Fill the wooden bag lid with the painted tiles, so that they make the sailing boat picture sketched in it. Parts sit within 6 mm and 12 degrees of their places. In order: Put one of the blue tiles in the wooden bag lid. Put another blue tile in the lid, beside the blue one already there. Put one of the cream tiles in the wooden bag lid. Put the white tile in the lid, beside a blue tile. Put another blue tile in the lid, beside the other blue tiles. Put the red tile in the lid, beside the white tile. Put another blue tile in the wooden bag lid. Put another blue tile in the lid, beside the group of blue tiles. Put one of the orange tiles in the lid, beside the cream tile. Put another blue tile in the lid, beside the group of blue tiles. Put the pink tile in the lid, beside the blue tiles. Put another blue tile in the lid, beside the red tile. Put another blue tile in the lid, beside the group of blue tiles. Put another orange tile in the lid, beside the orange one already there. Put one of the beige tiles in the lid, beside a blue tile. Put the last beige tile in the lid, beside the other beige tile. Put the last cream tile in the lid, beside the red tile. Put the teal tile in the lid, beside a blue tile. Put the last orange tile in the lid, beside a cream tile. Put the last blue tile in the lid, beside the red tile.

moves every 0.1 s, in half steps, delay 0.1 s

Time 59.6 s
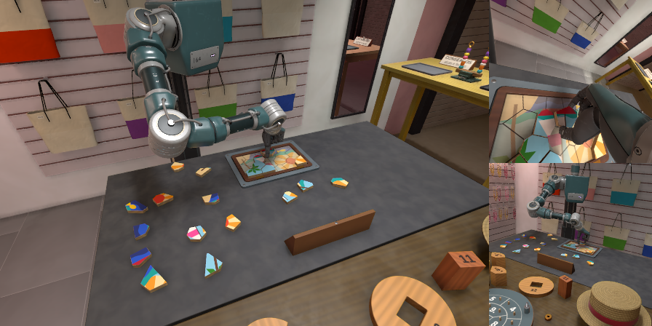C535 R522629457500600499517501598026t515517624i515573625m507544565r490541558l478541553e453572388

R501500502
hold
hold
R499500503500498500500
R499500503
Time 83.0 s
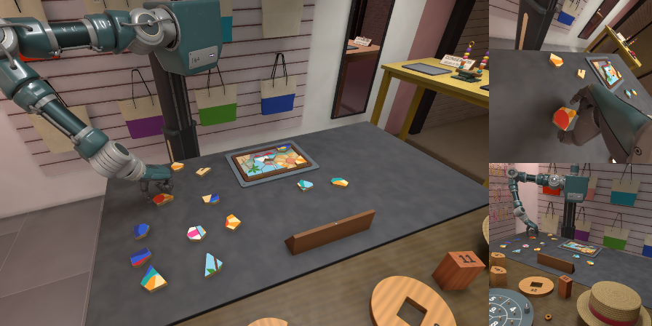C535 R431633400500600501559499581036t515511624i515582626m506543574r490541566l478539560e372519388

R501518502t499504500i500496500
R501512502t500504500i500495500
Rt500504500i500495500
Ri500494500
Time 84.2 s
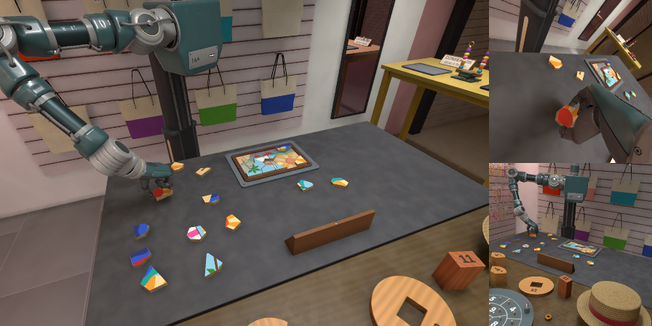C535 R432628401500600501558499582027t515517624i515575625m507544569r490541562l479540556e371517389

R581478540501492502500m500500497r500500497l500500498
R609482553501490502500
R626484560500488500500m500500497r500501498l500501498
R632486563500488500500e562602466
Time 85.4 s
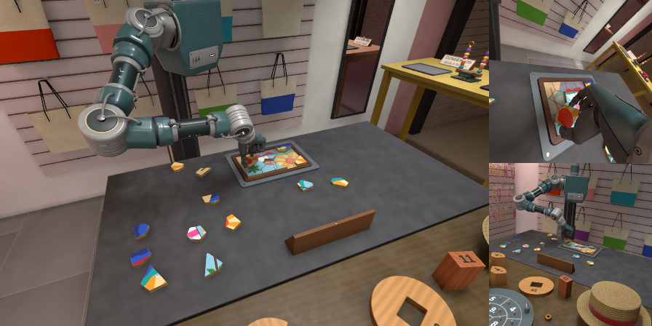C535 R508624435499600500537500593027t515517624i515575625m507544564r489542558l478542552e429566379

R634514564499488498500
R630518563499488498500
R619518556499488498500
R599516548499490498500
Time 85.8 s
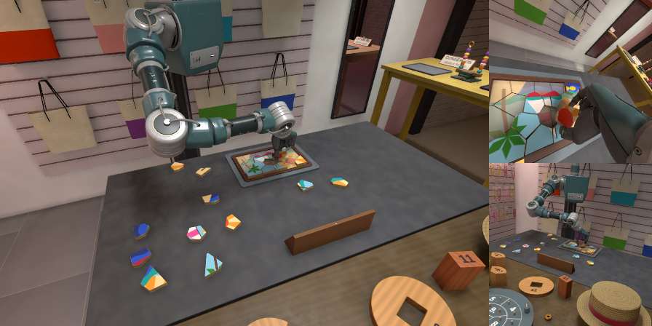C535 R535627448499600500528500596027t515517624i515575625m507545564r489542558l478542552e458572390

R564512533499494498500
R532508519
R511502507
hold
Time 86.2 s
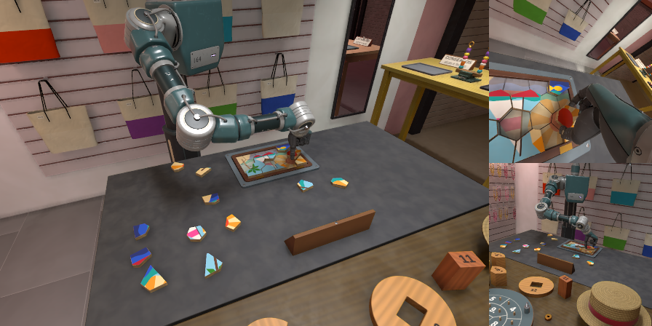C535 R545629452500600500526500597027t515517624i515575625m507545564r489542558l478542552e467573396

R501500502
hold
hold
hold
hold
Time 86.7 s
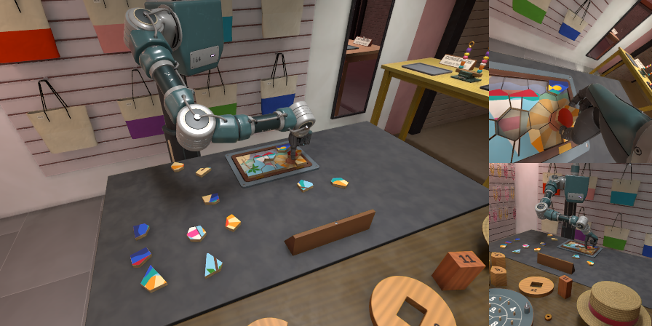C535 R545629452500600500526500597027t515517624i515575625m507545564r489542558l478542552e467573396

hold
hold
R496500501
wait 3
R498502505
R494504506
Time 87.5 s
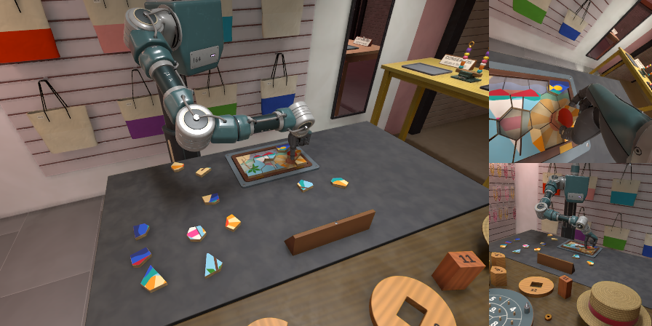C535 R544629452500600500526500597027t515517624i515575625m507545564r489542558l478542552e466573396

R493508504
R497510503
R501512502
R501514504
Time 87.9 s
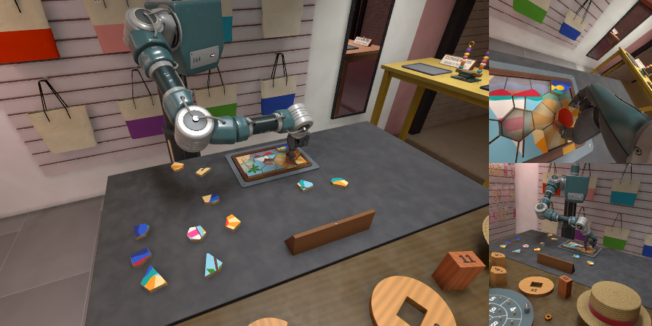C535 R544631452500600500526500597027t515517624i515575625m507545564r489542558l478542552e466574396

R499514504
R499512503
R501508502
R503506501
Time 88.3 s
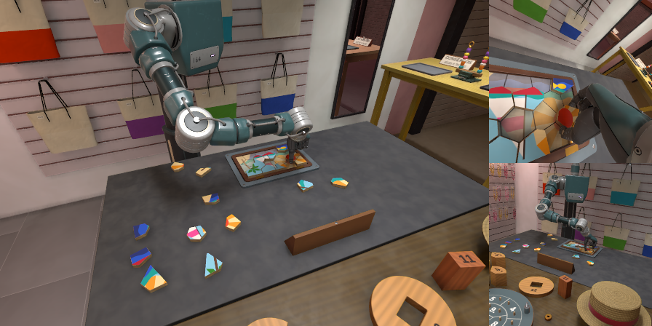C535 R544634452500600500526500597027t515517624i515575625m507545564r489542558l478542552e466575397

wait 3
Rt501504500i500496500
Rt500499500i500499500
Ri500501500
Rt499498500i500502500
R499500503t500498500i500502500
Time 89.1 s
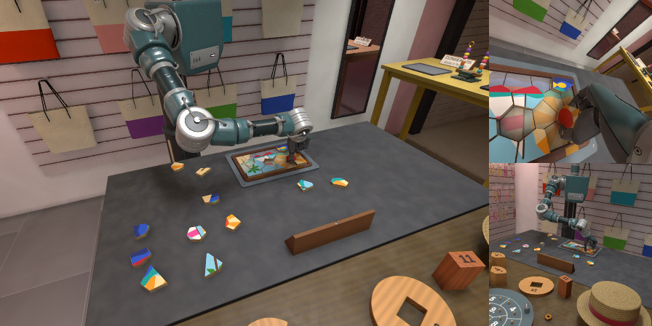C535 R544634452500600500526500597030t515515624i515577625m507545564r489542558l478542552e466575397

R499498503t500497500i500503500
R499492503t500497500i500506500m500499504r500499502l500500502
R499484503i500505500m500500506r501498504l501497503e504488492
R499470503i500503500m500499507r501497504l501498504
R497460497m500500506r500499505l500500503
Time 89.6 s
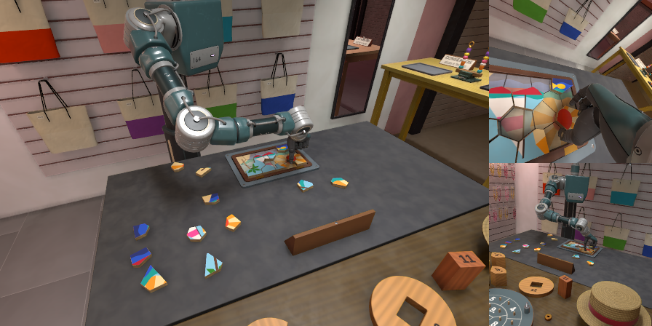C535 R544631452500600500526500597035t515512624i515582625m507544570r490540561l479540555e466573395

R487462479500508500500r500500504l500500503
R474472456500518500500
R452482421500530500500m500500501r500500502
R436484395500538500500r500500501l500500501
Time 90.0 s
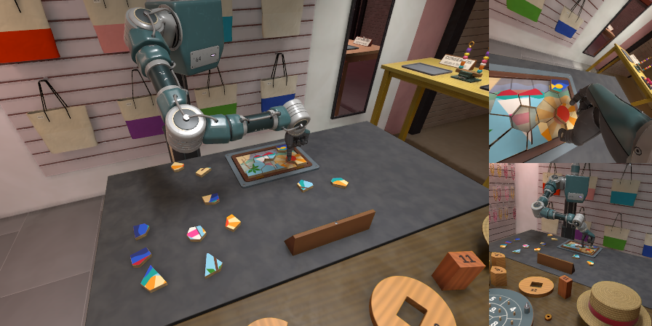C535 R539625443500600500537500593036t515512624i515582625m507544573r490540565l478540558e457571388

R426486377500544500500
R425488374500546500500e373468451
R425492374498548501500l501499501e375462463
R425494374498548501500e381460473
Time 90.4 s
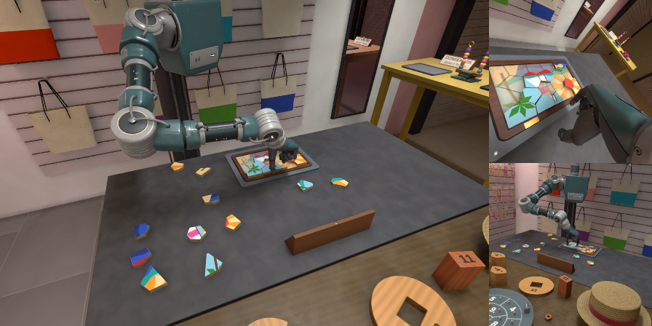C535 R523623416500600500565500576036t515512624i515582625m507544574r490540566l478540559e430565378

R425498374500548500500e387458484
R424502372500548500500
R424506372500548500500
R425508369498548501500
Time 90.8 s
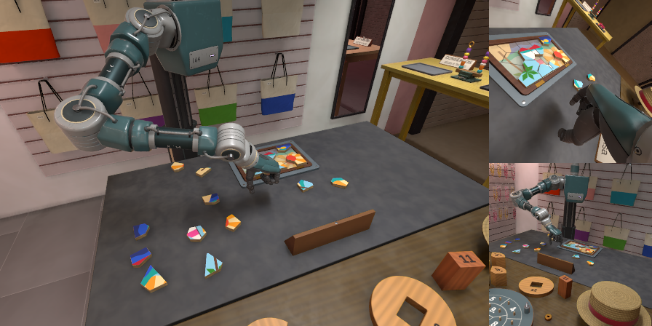C535 R507623389500600500587500549036t515512624i515582625m507544574r490540566l479539560e408556376

R426512371498546501500
R424514372500546500500
R424518372500548500500
R425520374498548501500
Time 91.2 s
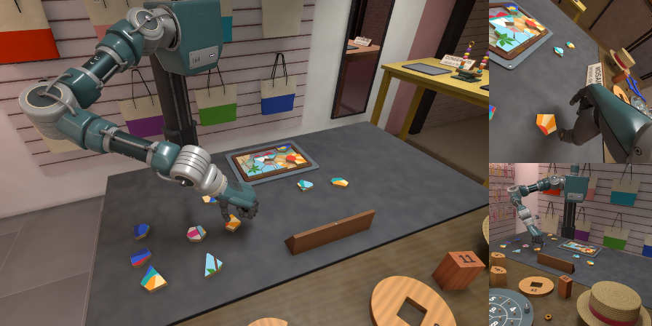C535 R492626361500600500599500517036t515512624i515582625m507544574r490540566l479539560e395549378

R432520388498542501500e478482503
R444518405498536501500
R463514436498524501500
R479508471500512500500
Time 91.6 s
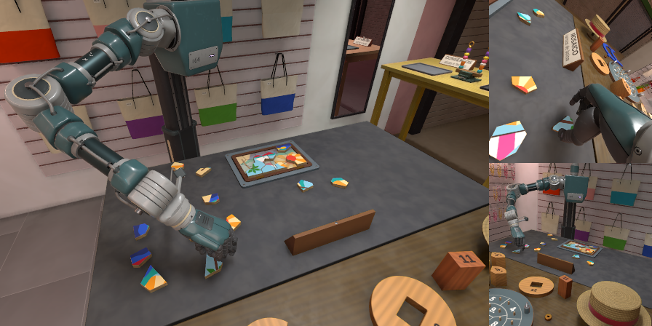C535 R480631341500600500600500491036t515512624i515582625m507544574r490540566l479539560e392547378

R494502494
hold
R501500504498500501500
hold
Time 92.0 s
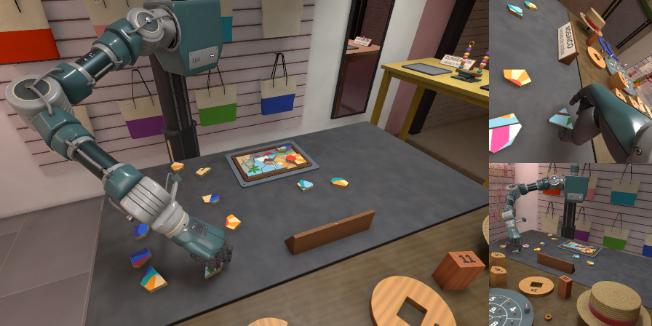C535 R479631340500600500599500489036t515512624i515582625m507544574r490540566l479539560e392547379

hold
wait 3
R501496504
hold
hold
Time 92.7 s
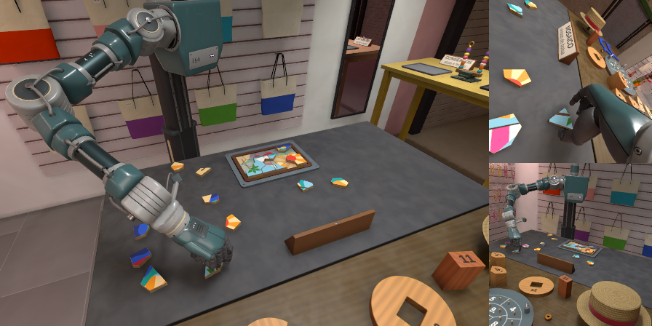C535 R479631340500600500599500490036t515512624i515582625m507544574r490540566l479539560e392547378

hold
R501502504t500505500i500495500
R503508501
R503518501i500495500
R501522502502498499500t500504500i500495500
R499520503t500504500i500495500
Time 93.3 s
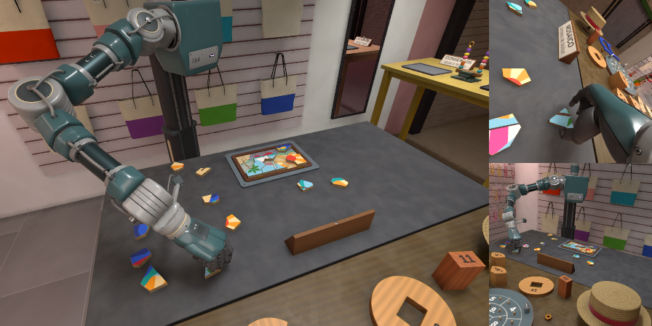C535 R480634340500600500599500490029t515516624i515577625m507544574r490540566l479539560e393549379

R501512504i500495500
Rt500504500i500495500
Rt500504500i500495500
R499498503t500501500i500499500
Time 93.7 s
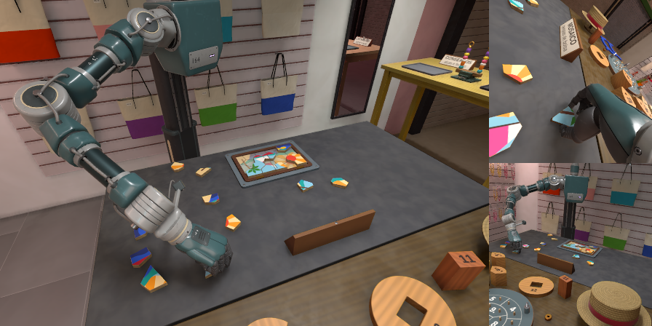C535 R480636340500600501600500490022t515520625i515572626m507544574r490540566l479539560e394550379

Rt500505499i501495499m500500499r500501499l500500499
R499492503t500507499i501493499m500500497r500500497l500500497
R499482504t500508499i501491499l501500497
R499466504m500500497r500500497
R501456510i500492498m500500497r500500497l501501497
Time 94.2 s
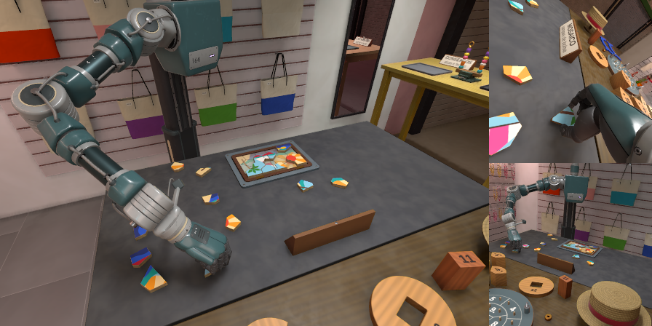C535 R480633340500600501600500490021t515521624i515570626m507544571r490540563l479539557e392549379

R507458532500498500500m500500497
R514466559500496500500m500500497r500500497
R521474597500492500500m500500497l500500498
R527476626500490500500
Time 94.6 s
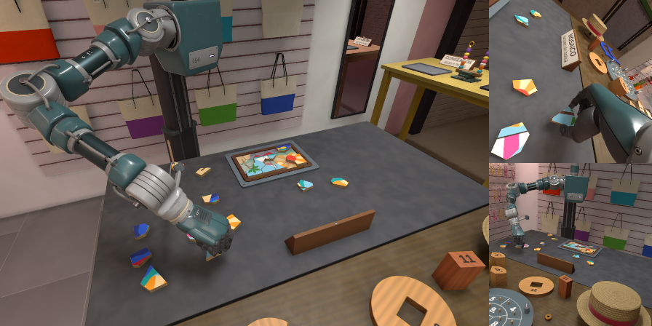C535 R481627347500600501600500492021t515520625i515570625m507544568r491540560l479540554e390545379

R530482648500488500500m500501498r499501498l500501498
R533486656500488500500
R533492658500488500500
R533498658501488502500
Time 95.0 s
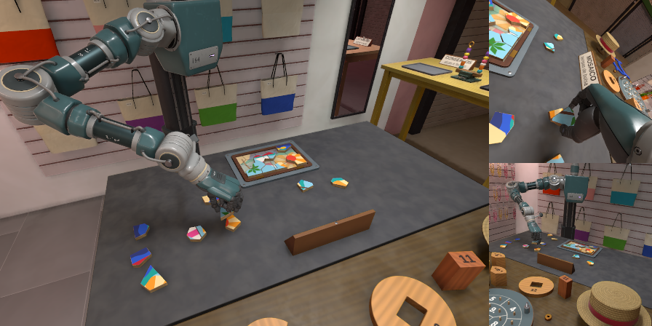C535 R488623381500600500600500502022t515520625i514570625m507545565r490541558l479541552e387544380

R533504658501486502500m500500499r500502499
R533508658500486500500e540564505
R531514658500488500500
R532520654500488500500
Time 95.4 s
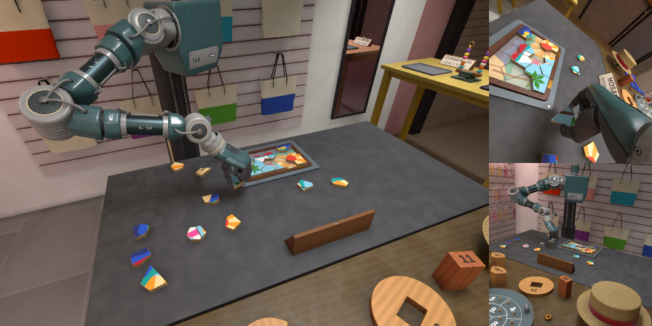C535 R494624409500600500600500510022t515520625i514570625m507545564r490542557l479541552e393553380

R527524641500488500500
R524522619500490500500
R517516579500494500500
R509510544
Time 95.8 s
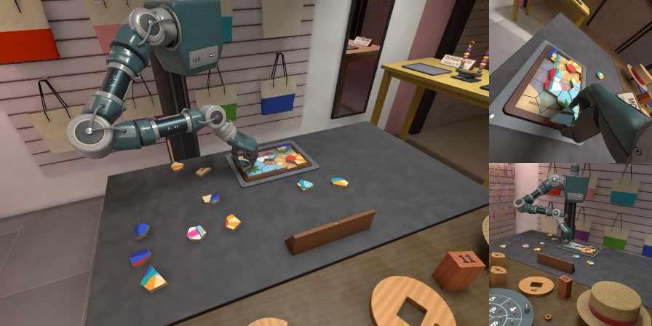C535 R500628437500600500599500517022t515520625i514570625m507545564r490542557l479541552e406575388

R501506516500498500500
hold
hold
hold
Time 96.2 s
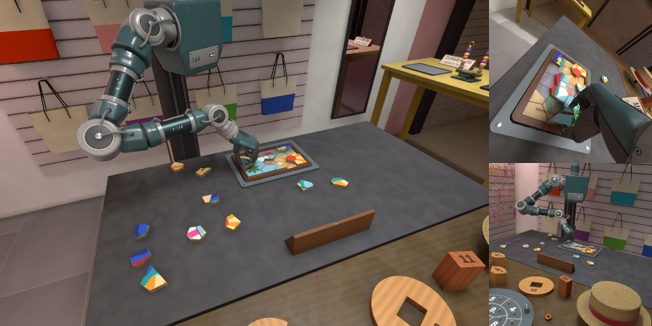C535 R500629439500600500598500518022t515520625i514570625m507545564r490542557l479541552e407577389

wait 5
R501502502
hold
R499500503
hold
hold
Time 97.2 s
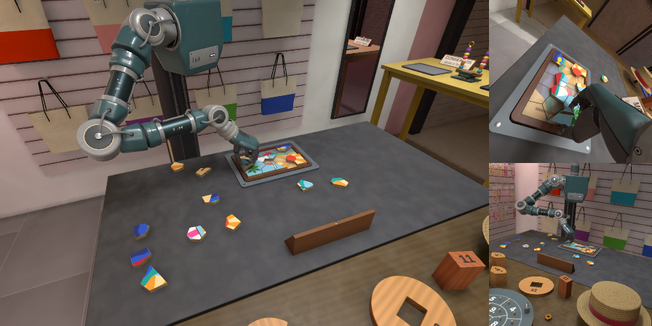C535 R500629439500600500598500518022t515520625i514570625m507545564r490542557l479541552e407577389

R499502504
R501504508499498498500
R501506508
R499506504
R501504502
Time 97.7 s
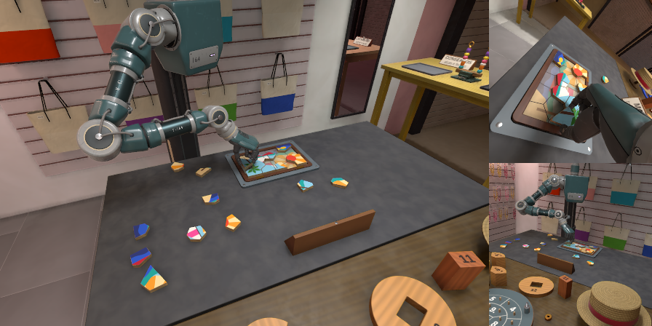C535 R500630440501600500598499519022t515520625i514570625m507545564r490542557l479541552e407577389

R501504502499498498500
R500504500502498493500
R497504499502500487500
R494504500502502482500
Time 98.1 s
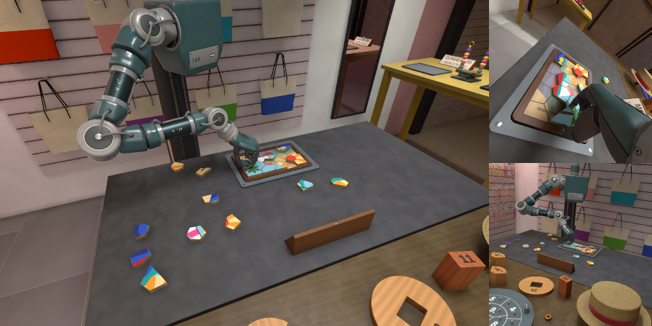C535 R501631439504600501598496520022t515520625i514570625m507545564r490542557l479541552e404576390

R492504503502500482500
R495502504502500489500
R499500503501500496500
hold
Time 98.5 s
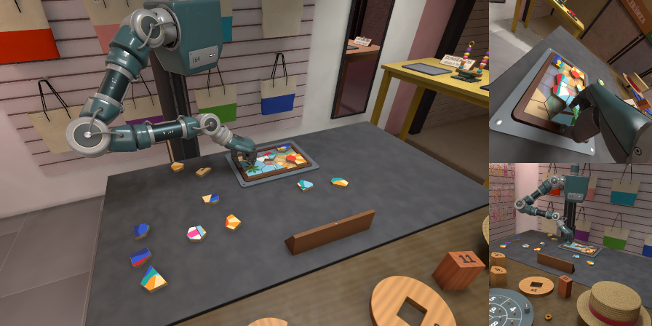C535 R500632440514599502597486519022t515520625i514570625m507545564r490542557l479541552e399576391

R501500502
Rt500506499i501495499
Rt500502500i501498500
Rt500499500i500501500
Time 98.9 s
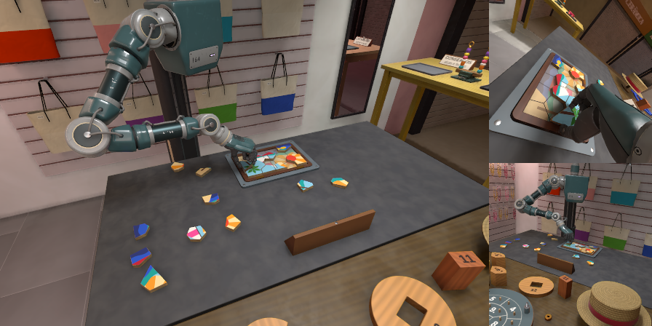C535 R500632439514599502597486519022t515520625i515571625m507545564r490542557l479541552e399575391

Rt500498500i500501500
Rt500498500i499502500
Rt500498500i500502500
Rt500495500i500506500m500500502r500499501l500500501
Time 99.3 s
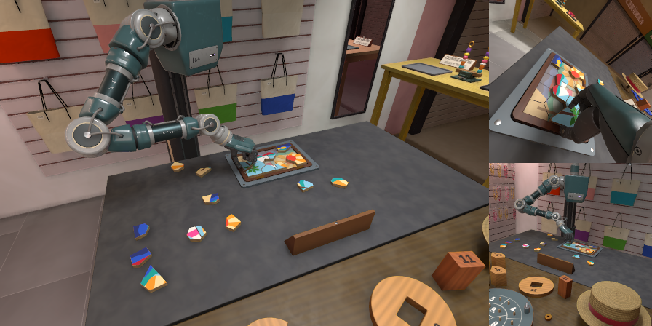C535 R500632439514599502597486519025t515518625i514572625m507545564r490542557l479541552e399576391

R501494502t500490500i500511500m500499505r500499502l500499502
R501488502i500511500m500499507r500498506l500499505
R501480502m500499507r500499506
R497472499500498500500t500498500
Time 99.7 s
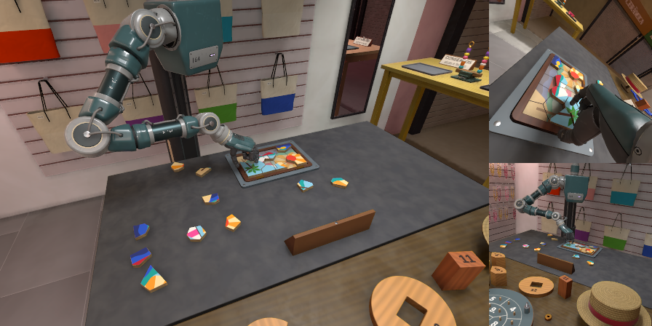C535 R500629439514599502597486519040t515509625i514584625m507543571r490540562l478540556e399575390

R489472481500496500500m500500503r500500502l500500502
R479476457499492503500r500500502l500500502
R464480426499484504500r500500502
R453482402500478506500
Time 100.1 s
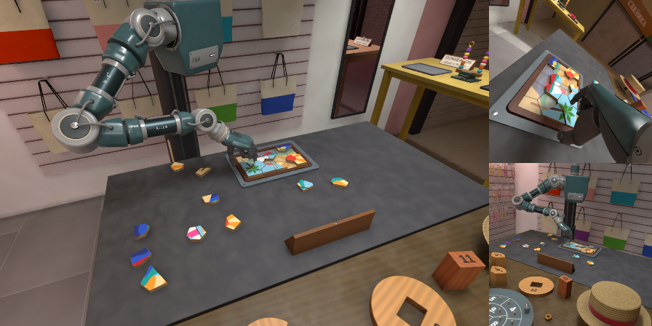C535 R496625431512599503596488526041t515508625i514585625m507543574r490540565l478540559e395563384

R450486392499480504500l501499501
R452488398498482505500
R454494404498482505500
R455498406498480505500
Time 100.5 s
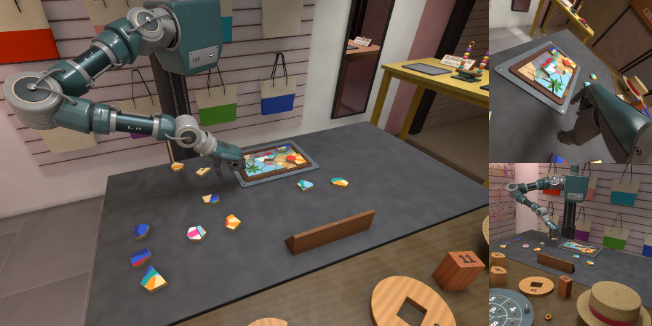C535 R485623408508600502592492539041t515508625i514585625m507543574r490540566l479539560e388542379

R453504402498480505500
R450508397498478505500
R447514389498476505500
R444522386498474505500
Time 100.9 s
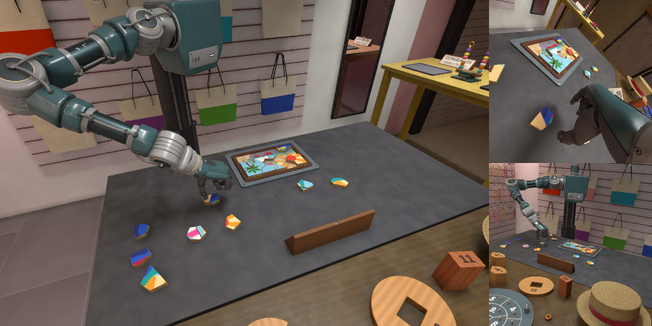C535 R475625386504600502585496553041t515508625i514585625m507543574r490540566l479539560e384536380

R448526393498476505500
R455526406498480505500
R467520435497486503500
R480514467497490503500
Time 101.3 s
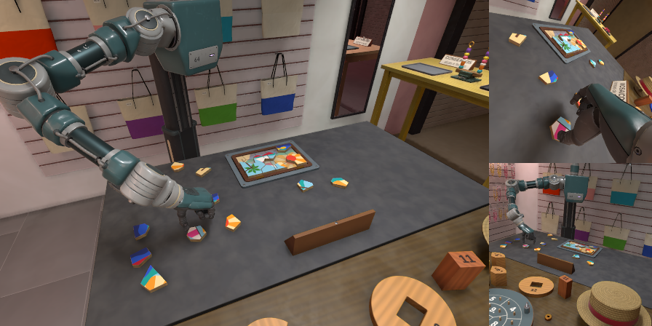C535 R465630366501600501577499564041t515508625i514585625m507543574r490540566l479539560e387539379

R492506488
hold
hold
hold
hold
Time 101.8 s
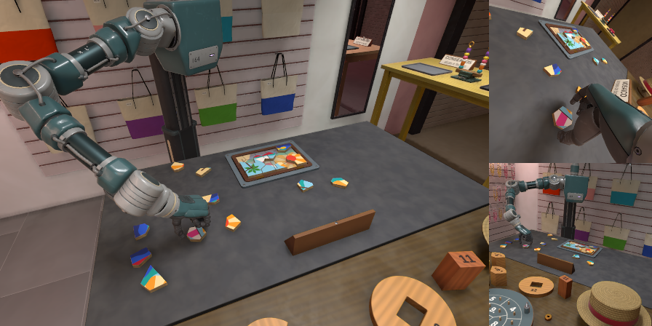C535 R464631364500600500575500566041t515508625i514585625m507543574r490540566l479539560e387540379

R501504504t500503500i500496500
R501510504500498500500i500495500
R501518502e509506497
R501522502t500503500i500495500e511508496
R501518502t500503500i500495500
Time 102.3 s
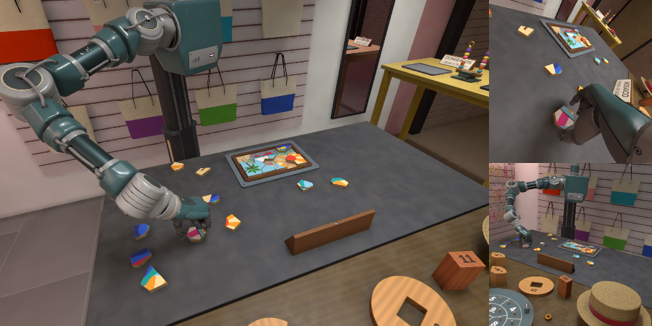C535 R465634364500600500575500567036t515511625i514581625m507543574r490540566l479539560e388541379

R499512504i500495500
R499506504t500503500i500495500
Rt500504500i500494500
Rt500504500i500494500
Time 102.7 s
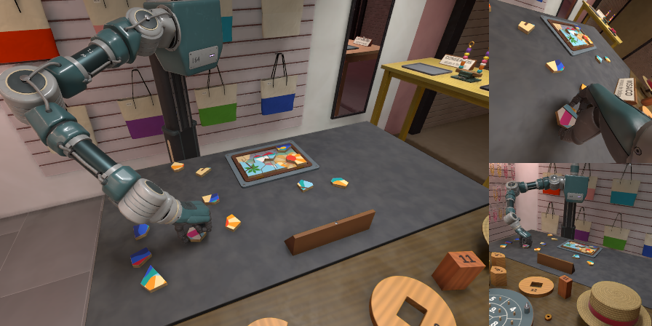C535 R465637364500600500575500567030t515514625i514574625m507543574r490540566l479539560e390543378

R499496503t500500499i500497500
R499490503t500504499i501495499l500500499
R501482502t501508499i502493499m500500497r500500497l500500498
R501466504l501500497
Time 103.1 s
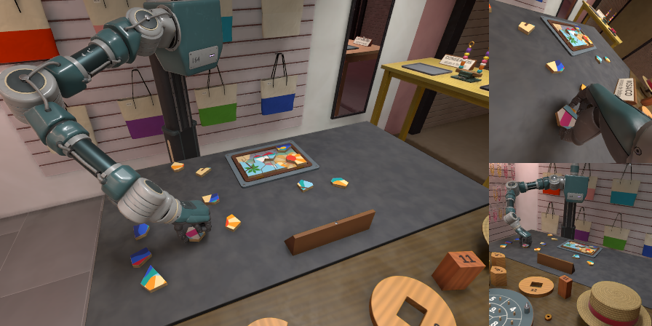C535 R465635364500600500575500567028t515515624i515572625m507543573r490540565l479539559e389542378

R503456509t501509500i501493499m500500497r500500497
R515458525500502500500m500500497r500500497l501500497
R533468546500504500500i500492498m500500497r500500497
R555476579500506500500m500500497l500500498
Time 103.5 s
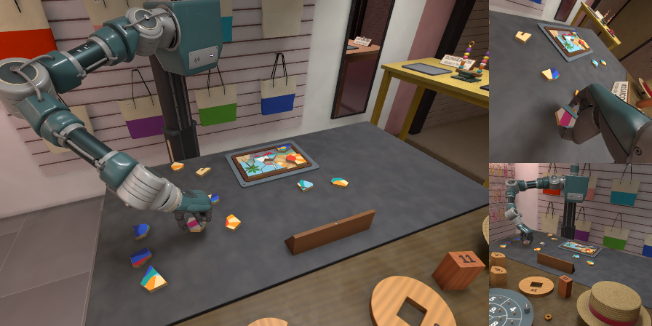C535 R468627368500600500575500566027t515516625i515572626m507543569r490540561l479539555e387538379

R572478604500506500500m500500497r500500497l500501498
R584480621500508500500
R588484626500508500500m500501497r500501498e542524486
R589490628502510499500l500501499e557530482
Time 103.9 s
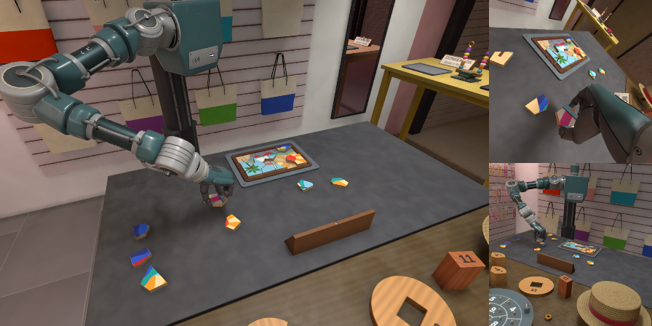C535 R484623391499600500579501562027t515515625i515572625m507544566r490540559l479540553e392542377

R589496628502510499500e571544484
R589502628500510500500i501493499r499501499l500501499
R589506630500508500500
R589514630500510500500
